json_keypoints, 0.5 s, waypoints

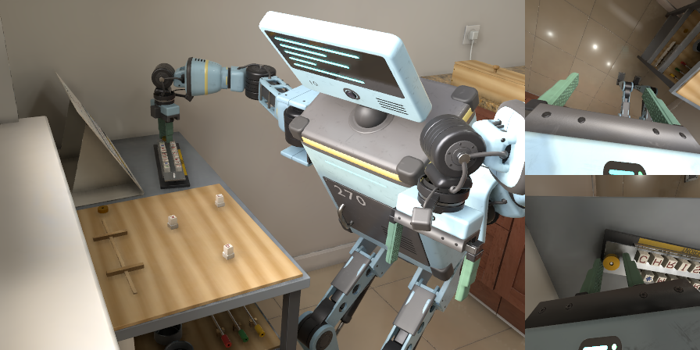R 175 -782 45, 1 0 -100, 6 100 0, 34. L 420 323 229, 0 0 -100, 0 -100 0, 110. Base. Camera 1056 626 697, -62 -66 -43, -74 68 3
{"right": {"points": [174.3, -781.3, 164.6, 173.9, -809.1, 44.7, 177.0, -754.8, 44.5]}, "left": {"points": [420.3, 323.1, 348.8, 420.5, 258.1, 228.8, 420.3, 388.1, 228.8]}, "base": [0.0, 0.0, 0.000]}

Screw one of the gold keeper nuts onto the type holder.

{"right": {"points": [173.3, -781.5, 164.7, 198.1, -796.9, 45.2, 152.5, -767.3, 44.3]}, "left": {"points": [420.4, 323.1, 349.0, 420.6, 258.1, 229.0, 420.4, 388.1, 229.0]}}
